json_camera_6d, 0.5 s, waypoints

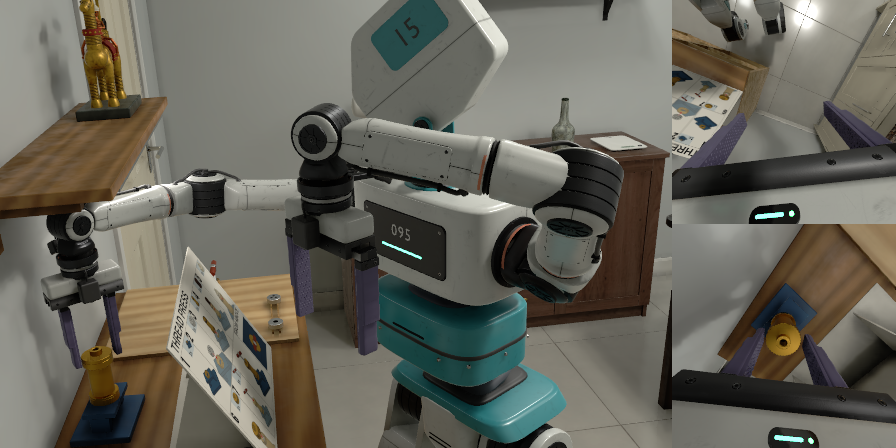R -443 239 1312, 6 94 35, 81 -25 54, 64. L -2 132 939, 5 94 35, 60 25 -76, 128. Base. Camera 810, -6 -94 -35
{"right": {"position": [-0.443, 0.239, 1.312], "rotation": [-0.589, -0.249, 0.769, 0.806, -0.250, 0.536], "gripper": 0.064}, "left": {"position": [-0.002, 0.132, 0.939], "rotation": [0.795, -0.253, 0.551, 0.604, 0.248, -0.757], "gripper": 0.128}, "base": [0.000, 0.000, 0.000]}

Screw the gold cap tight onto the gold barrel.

{"right": {"position": [-0.443, 0.239, 1.311], "rotation": [-0.567, -0.256, 0.783, 0.822, -0.241, 0.516], "gripper": 0.044}, "left": {"position": [-0.002, 0.132, 0.939], "rotation": [0.795, -0.253, 0.551, 0.604, 0.248, -0.757], "gripper": 0.128}, "base": [0.000, 0.000, 0.000]}
